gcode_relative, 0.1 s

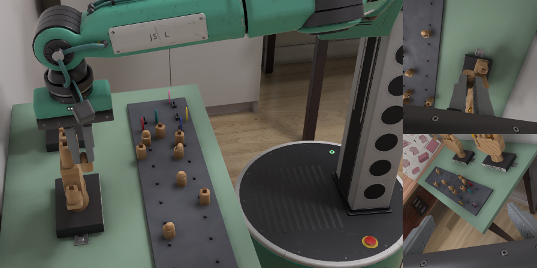R 457 8 261, 31 77 -55, 75 -56 -36, 110. L 639 590 189, -1 0 -100, 99 12 -1, 11. Base. Camera 515 1314 787, -7 -78 -62, -100 9 0

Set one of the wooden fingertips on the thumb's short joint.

T2 G91 G1 X6.6 Y0.2 Z0.3 A0.0 B0.0 C0.0 S0.0
